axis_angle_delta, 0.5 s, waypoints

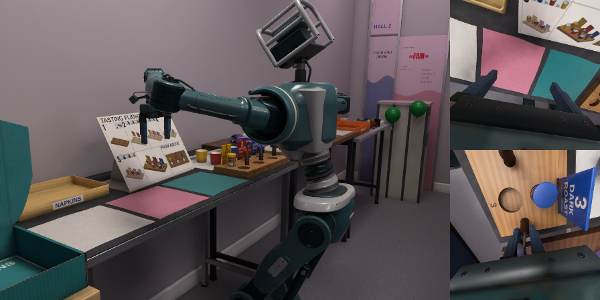R 311 -446 921, 0 0 -100, 100 -8 0, 19. L 452 268 1044, 0 0 -100, 0 -100 0, 110. Base. Camera -446 1303 1263, 50 -84 -19, -86 -51 0

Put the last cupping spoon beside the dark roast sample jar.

right position: 0.0 0.0 -0.5; gripper: 1.4
base: 0.0 0.0 0.0
